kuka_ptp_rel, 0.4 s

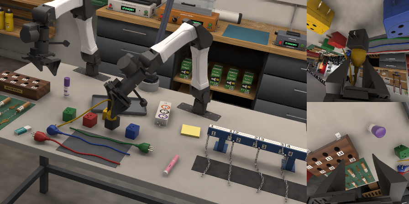R joints 0 20 81 75 87 2, 398 -291 122, 9 4 -100, 4 100 5, 75. L joints 25 14 107 16 83 -8, 470 88 83, 56 -41 -72, 59 81 0, 35. Camera 1614 781 819, -81 -37 -45, -47 87 13

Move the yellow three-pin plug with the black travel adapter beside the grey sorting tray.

L: PTP_REL {A1 8.21, A2 -5.23, A3 -10.47, A4 11.88, A5 -1.72, A6 -1.99}
L: GRIP(24.5)
